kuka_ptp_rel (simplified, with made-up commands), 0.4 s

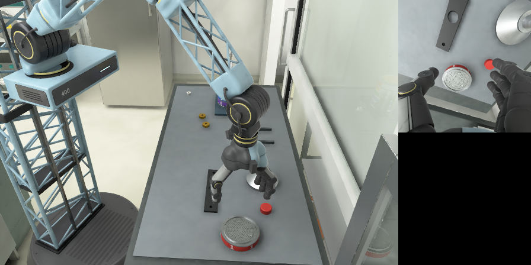R joints 6 51 -1 87 1 43 -51, 809 -91 109, -1 0 -100, 73 68 -1, 118, tips 0 -71 176, 30 69 178, 0 70 178, -30 69 179. Torso joints 653. Base. Camera 1009 -757 787, -36 74 -57, 90 43 -1

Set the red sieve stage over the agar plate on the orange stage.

PTP_REL {A1 3.67, A2 5.21, A3 0.02, A4 -7.02, A5 -0.45, A6 1.86, A7 -2.74}
GRIP(117.6)
